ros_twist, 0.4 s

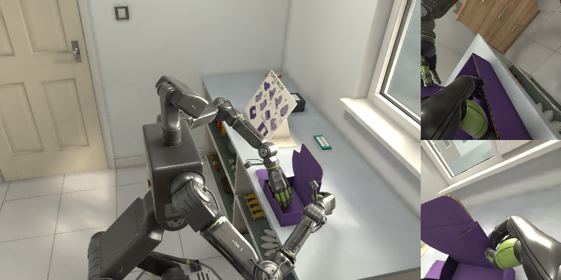R 575 -90 892, 6 87 -49, 100 -8 -1, 2, tips 13 41 122, 20 58 124, 4 59 124, -13 58 121, -28 58 109. L 478 36 777, 24 -2 -97, 6 100 -1, 74, tips 14 -2 125, 19 -91 125, 4 -91 125, -13 -92 122, -28 -94 107. Base. Camera -124 -1035 1905, 22 80 -56, 97 -26 1

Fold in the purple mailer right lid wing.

right_twist: {linear: {x: -0.006, y: -0.030, z: 0.001}, angular: {x: 0.00, y: 0.00, z: 0.00}}
right_gripper: {position: 0.009}
right_thumb: {thumb_x: 0.000, thumb_y: -0.020, thumb_z: 0.004}
right_index: {index_x: 0.000, index_y: 0.018, index_z: 0.002}
right_middle: {middle_x: 0.000, middle_y: 0.014, middle_z: 0.001}
right_ring: {ring_x: 0.000, ring_y: 0.017, ring_z: 0.000}
right_little: {little_x: 0.000, little_y: 0.016, little_z: 0.000}
left_twist: {linear: {x: 0.000, y: 0.001, z: 0.000}, angular: {x: 0.00, y: 0.00, z: -0.01}}
left_gripper: {position: 0.059}
left_thumb: {thumb_x: -0.001, thumb_y: -0.010, thumb_z: -0.001}
left_index: {index_x: 0.000, index_y: 0.000, index_z: 0.000}
left_middle: {middle_x: 0.000, middle_y: 0.000, middle_z: 0.000}
left_ring: {ring_x: 0.000, ring_y: 0.000, ring_z: 0.000}
left_little: {little_x: 0.000, little_y: 0.000, little_z: 0.000}
cmd_vel: {linear: {x: 0.000, y: 0.000}, angular: {z: 0.000}}
